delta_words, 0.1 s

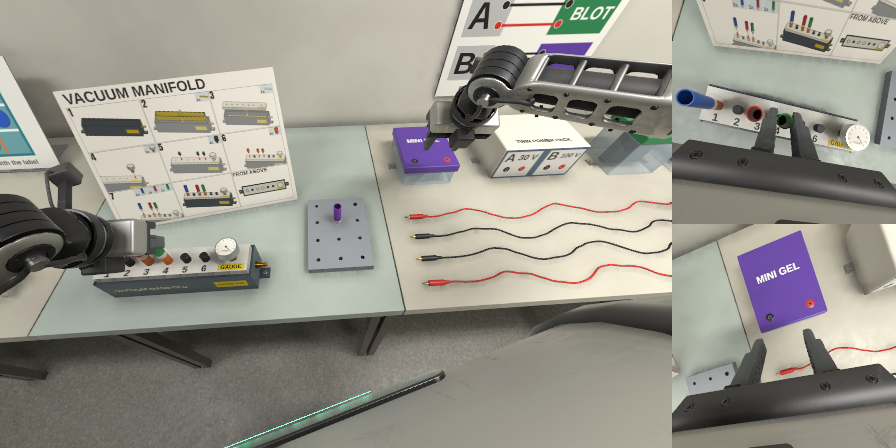R 227 373 482, 2 89 46, 100 0 -4, 50. L -319 394 246, -5 87 50, 100 0 9, 18. Base. Head -18 54. Camera 538, 0 81 59, 100 0 0

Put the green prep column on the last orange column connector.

R right 0 L right 0 tipaway 0 open 14 B500500500
